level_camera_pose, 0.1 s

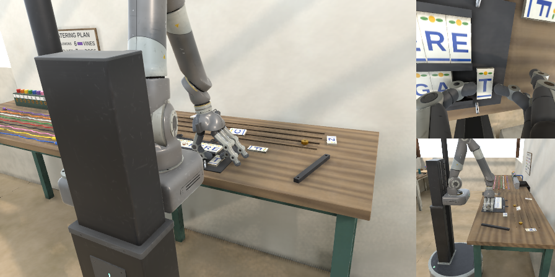R -2 504 1031, 18 98 -10, 86 -21 -46, 32, tips 0 -29 158, 30 100 175, 0 26 160, -30 94 176. Base. Camera 1382, -2 38 92, 100 6 0
R499626508518598490586479454032t500500500i500500500m500500500r500500500 B500500500

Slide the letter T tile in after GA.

R504623506518598490586479454040t500497500i500514491m500504500r500516491
